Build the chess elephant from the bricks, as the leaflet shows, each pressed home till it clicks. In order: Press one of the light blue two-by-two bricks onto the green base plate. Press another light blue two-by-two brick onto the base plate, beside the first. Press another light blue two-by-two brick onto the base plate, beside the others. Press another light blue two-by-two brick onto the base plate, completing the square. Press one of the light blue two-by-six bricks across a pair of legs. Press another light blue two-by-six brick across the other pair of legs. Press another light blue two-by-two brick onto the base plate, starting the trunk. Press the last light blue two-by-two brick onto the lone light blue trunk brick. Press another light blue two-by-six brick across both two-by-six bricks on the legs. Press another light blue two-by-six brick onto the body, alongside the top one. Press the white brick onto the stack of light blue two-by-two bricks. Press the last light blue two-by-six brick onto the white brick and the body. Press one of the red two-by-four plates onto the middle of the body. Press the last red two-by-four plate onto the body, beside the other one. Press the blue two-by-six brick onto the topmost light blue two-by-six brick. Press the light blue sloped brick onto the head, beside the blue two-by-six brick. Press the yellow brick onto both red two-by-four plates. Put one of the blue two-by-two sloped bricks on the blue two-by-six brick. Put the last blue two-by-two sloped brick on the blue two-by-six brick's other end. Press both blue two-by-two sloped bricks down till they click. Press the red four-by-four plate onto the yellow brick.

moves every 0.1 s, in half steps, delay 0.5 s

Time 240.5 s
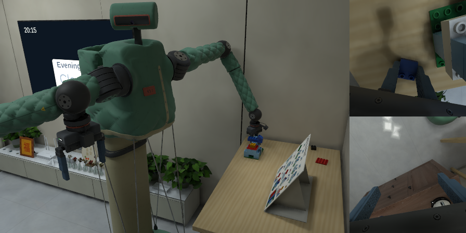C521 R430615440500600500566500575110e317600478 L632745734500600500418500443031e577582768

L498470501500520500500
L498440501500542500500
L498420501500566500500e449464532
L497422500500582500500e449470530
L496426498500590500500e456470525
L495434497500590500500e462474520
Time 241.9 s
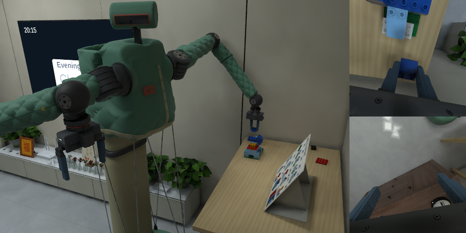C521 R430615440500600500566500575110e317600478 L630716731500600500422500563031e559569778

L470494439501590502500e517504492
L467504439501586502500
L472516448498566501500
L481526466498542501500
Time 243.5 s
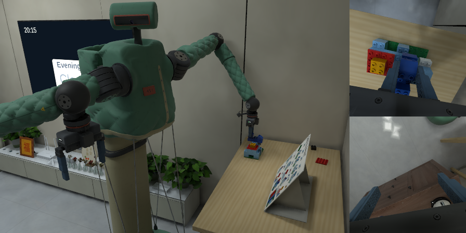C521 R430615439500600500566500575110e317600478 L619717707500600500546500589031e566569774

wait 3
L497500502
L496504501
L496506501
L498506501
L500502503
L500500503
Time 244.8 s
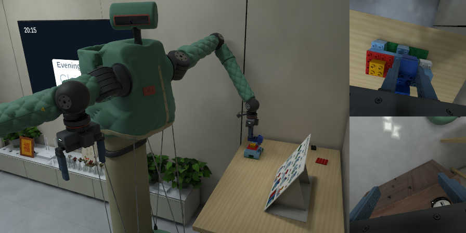C521 R430615439500600500566500575110e317600478 L619719708500600500546500589031e567570774

L502502499
L500504503
hold
hold
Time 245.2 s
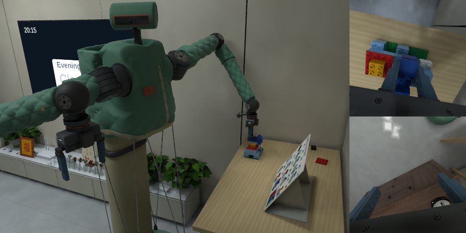C521 R430615439500600500566500575110e317600478 L619719708500600500546500589031e567570774

hold
L500500503
L500498503500500500512
hold
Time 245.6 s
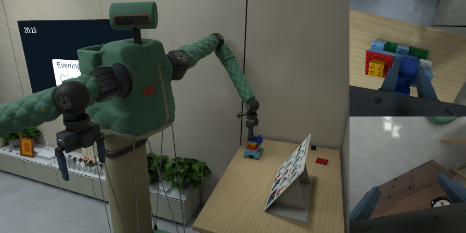C521 R430615439500600500566500575110e317600478 L619719708500600500546500589031e567570774

L498496501
hold
L498494501500502500500
L498478501500514500500
L500462500500528500509e480488510
L500460497499552498500e479486512
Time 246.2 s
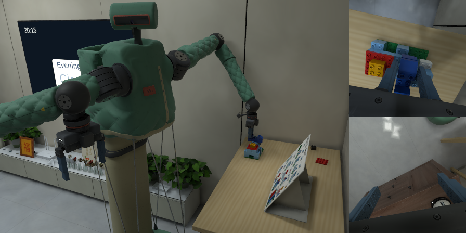C521 R430615440500600500566500575110e317600478 L619719708500600500546500589043e567570774

L500470497500574500512e491488505
L504476499500586500500e500492497
L509480495500588500507e502490499
L512484493500586500500e508498494
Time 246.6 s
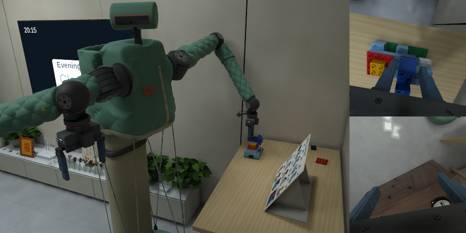C521 R430615439500600500566500575110e317600478 L619715708500600500555500584052e565568775

L514490492500586500500e512500493
L515496490500588500500e513504494
L518500491500584500500e520510490
L517512492500570500500
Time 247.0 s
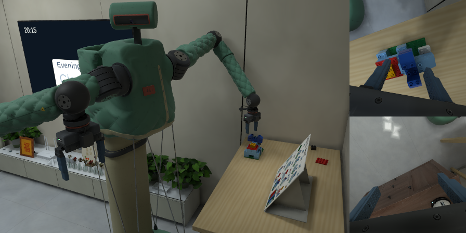C521 R430615439500600500566500575110e317599478 L620710707500600500592500540071e563566775

L514520492500554500500
L509518495499530498500
L502516499499512498500
L498506501
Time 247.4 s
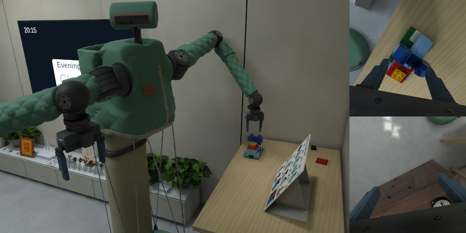C521 R430615439500600500566500575110e317599478 L624709705500600500598500478071e566566774

L497500500
hold
hold
hold
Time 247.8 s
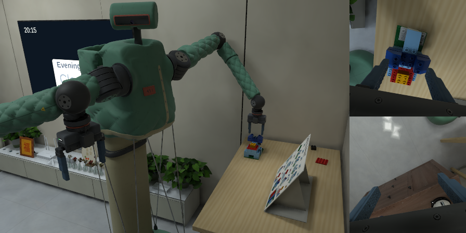C521 R430615439500600500566500575110e317600478 L626713704500600500589500454071e569568772

L500504500
L498510501
L498512501
L498510501
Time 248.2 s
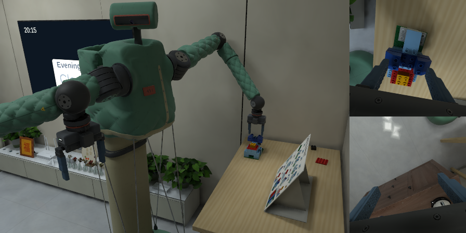C521 R430615440500600500566500575110e317600478 L626714704500600500589500454071e570569772

L498512501
L498516501
L498522501
L497526502
L498530501500500500500
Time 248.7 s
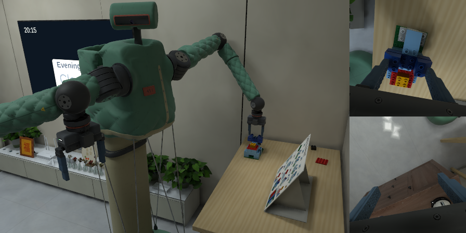C521 R430615439500600500566500575110e317600478 L626716704500600499589500454071e571570771

L498536501
L500538503
hold
hold
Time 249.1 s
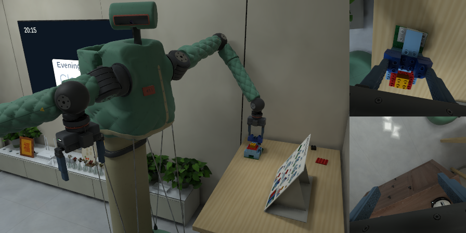C521 R429615439500600500566500575110e317600478 L626717704500600500589500454072e572570770

L498518501
L500496503
L503466500
L512438496e471482515
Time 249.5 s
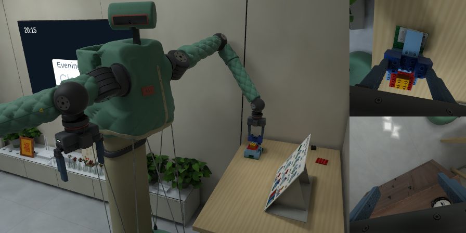C521 R429616439500600500566500575110e317599478 L626717704500600501589501454072e573571770

L539432482499502498500
L574448467500504500503
L598484456500504500500
L610516452500504500506
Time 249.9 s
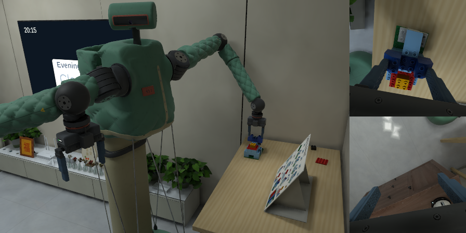C521 R430615439500600500566500575110e317600478 L627717704499600500589501454071e571569771

L614534451500504500500
L612538455499506498504
L611538456500506497500
L608536456500504497500
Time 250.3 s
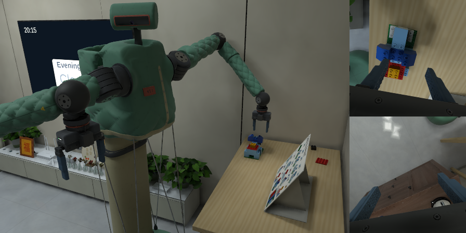C521 R429615440500600500566500575110e317600478 L638705699500600500588500452073e574572770

L608534453500504497500e572566426
L611536453500506497500e573566415
L611536453502506499500e568564411
L607540454502504499500
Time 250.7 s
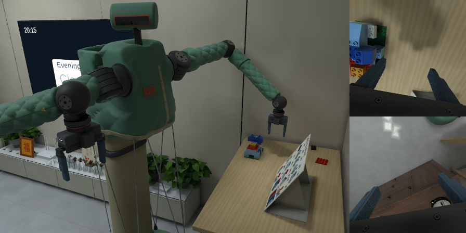C521 R431615439500600500566500575110e317600478 L662713689499600500586501449081e589586759

L609536455500504497500
L608536456500504497500
L597536459500504497500
L587534462
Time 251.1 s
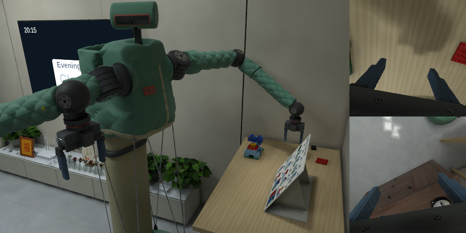C521 R430615440500600500566500575110e316599478 L685721679499600500584500446081e603599742

L563532476502502499500
L543528484e524538420
L521516494
hold
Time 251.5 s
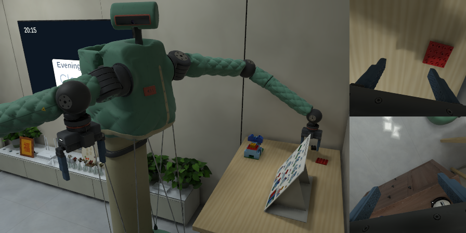C521 R430615439500600500566500575110e316600479 L708729669499600500582500443081e614613722

L498496504500500497500
hold
L498502501
L498524501
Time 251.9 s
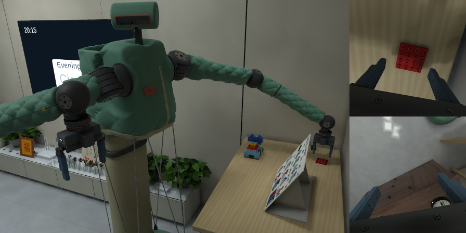C521 R430615439500600500566500575110e316600479 L721737664499600500582501442081e619621707

L497544500
L497542500
L498528501
L498514501
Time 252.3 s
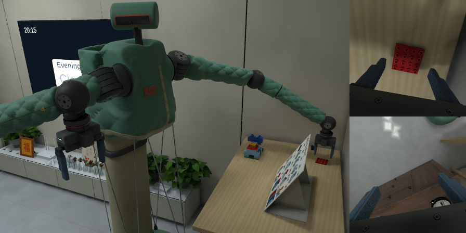C521 R430615440500600500566500575110e316600479 L721736664500600500582500442081e619621708

L497504500500500500460
L498498501500500500460
L497496500500500500460
L498496501502500499460
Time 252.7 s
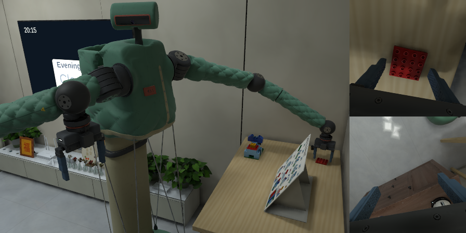C521 R430615439500600500566500575110e316600479 L721745664500600500582500442081e619626703

L498496501502500499490
L498496501500500500490
L496492501499500498490
L488466501
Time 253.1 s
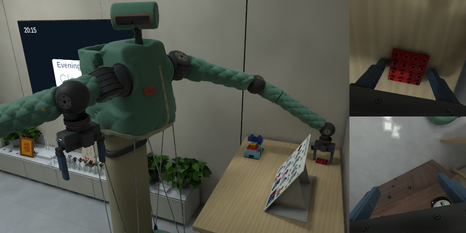C521 R430615440500600500566500575110e316600479 L721746664500600500582500442065e619627702

L476438501500500500500
L444426500498498501500e488442568
L412430501498496501500
L387444505
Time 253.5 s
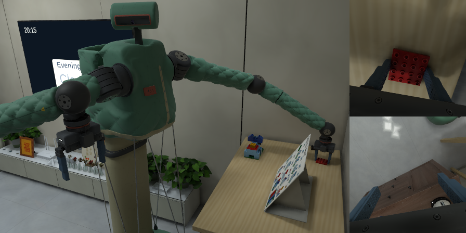C521 R430615439500600500566500575110e316600479 L721746664500600500582500442063e619627703

L374458502500496503500
L372468502500494503500
L370472506
L372474515498496501500
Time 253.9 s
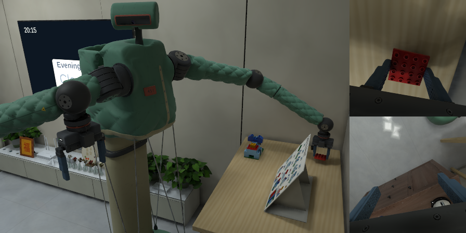C521 R430615440500600500566500575110e316600479 L713735664501600500582499443063e615614719

L375474519498494501500
L377472528500494503500
L375472535500494503500
L377472544
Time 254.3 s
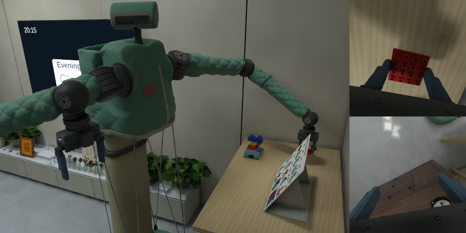C521 R430615440500600500566500575110e316600479 L688726665501600500584499446063e606603738

L382474550501496502500
L385474555501496502500
L385476557498496501500e440446553
L395484554498496501500
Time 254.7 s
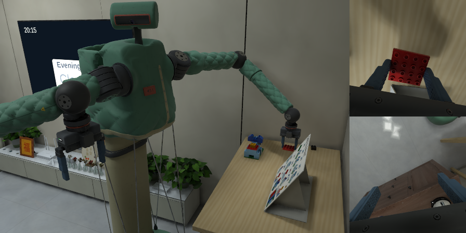C521 R430615440500600500566500575110e316600479 L662721669501600500586500449063e595592752

L404494550
L430512537501498502500
L456522525
L480524510
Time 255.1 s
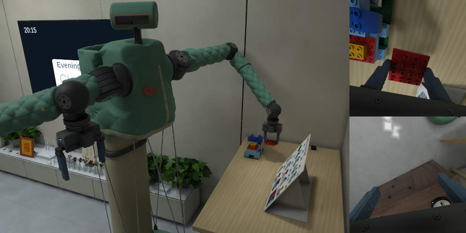C521 R430615440500600500566500575110e316599478 L638716680501600500588500452063e583580764

L491522505
L498516501
L498510501
L498504501
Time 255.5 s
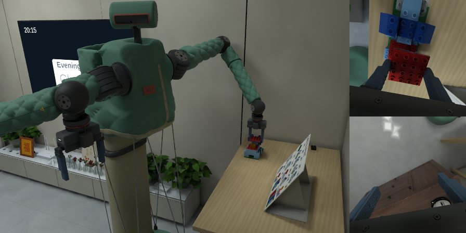C521 R429615440500600500566500575110e317599478 L620716689501600500589500454063e576574768

L498502501
L498500501
hold
hold
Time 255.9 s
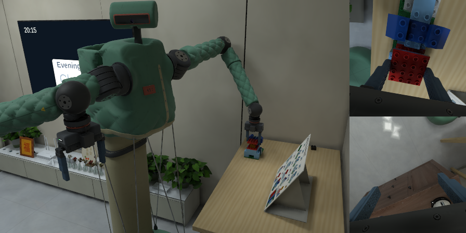C521 R430615439500600500566500575110e317599478 L619721690500600500589500454063e578576767

L500502500
L500504500
L498506501
L498506501
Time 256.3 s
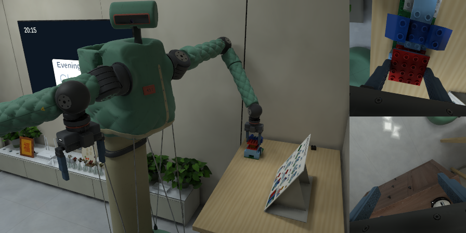C521 R430615439500600500566500575110e317599478 L619722690500600500589500454063e578576767

L500504503
hold
L497500502
L496500501
L496500498
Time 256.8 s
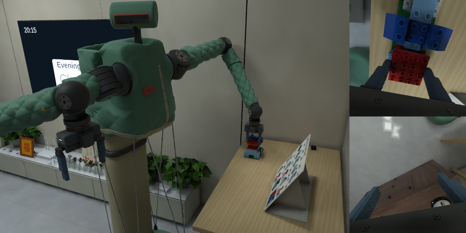C521 R430615439500600500566500575110e317599478 L619723690500600500589500454063e579577766

L500500497
L499504498
L498508501
L498512501
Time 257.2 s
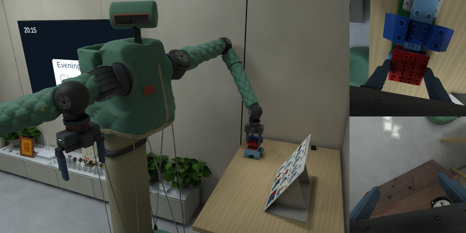C521 R430615439500600500566500575110e317599478 L619723690500600500589500454063e579577766

L498516501
hold
hold
L497504502
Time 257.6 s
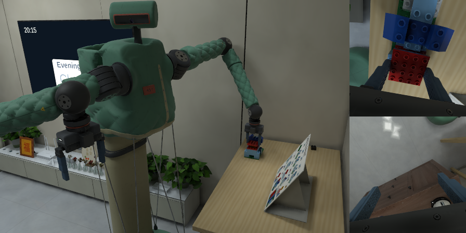C521 R430615439500600500566500575110e317599478 L619723689500600500589500454063e579577766

L497498502500500500511
hold
hold
hold
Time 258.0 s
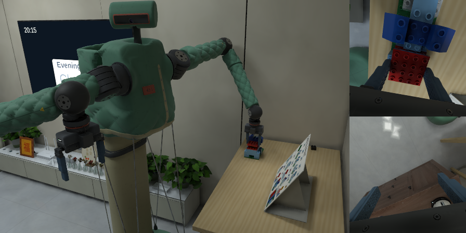C521 R430615439500600500566500575110e317599478 L619724689500600500589500454063e580577766

L498494501
L498482501
L498468501
L500446500
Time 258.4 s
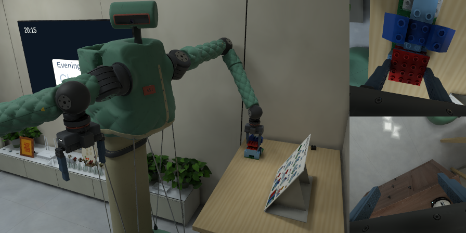C521 R430615439500600500566500575110e317599478 L619724690500600500589500454074e580577766

L498424501e461470525
L497416502
L498414501
L500416500
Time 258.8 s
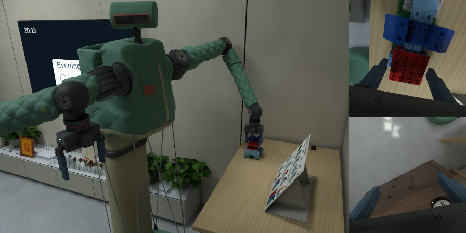C521 R430615439500600500566500575110e317599478 L619722690500600500589500454074e578575767

L499420498
L498450501
hold
L500498500
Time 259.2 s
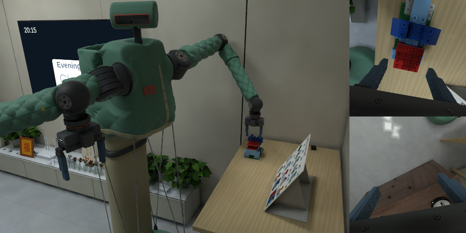C521 R430615440500600500566500575110e316599478 L619707690500600500589500454074e569568772

hold
hold
hold
hold
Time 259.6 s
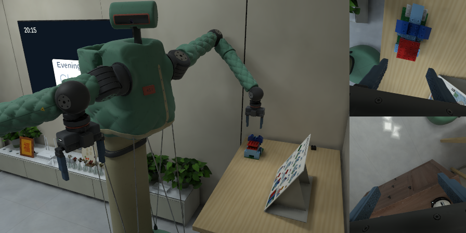C521 R430615439500600500566500575110e317599478 L619694690500600501589500454074e564564774

hold
hold
hold
hold
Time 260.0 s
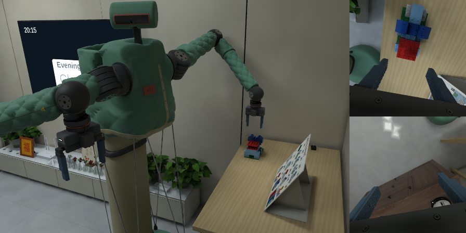C521 R430615439500600500566500575110e317599478 L619694690500600500589500454074e564564774

hold
hold
hold
hold
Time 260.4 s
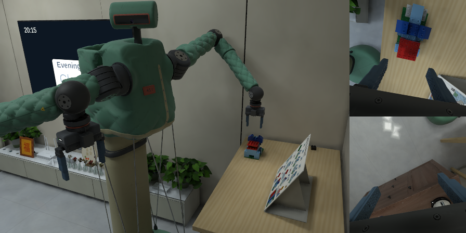C521 R430615439500600500566500575110e317599478 L619694690500600500589500454074e564564774

hold
hold
hold
hold
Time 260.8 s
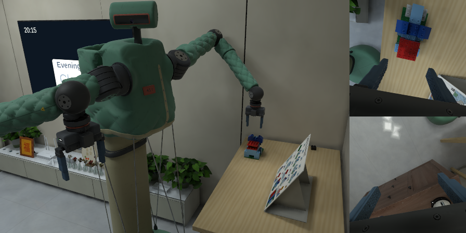C521 R430615439500600500566500575110e317599478 L619694690500600500589500454074e564564774

done
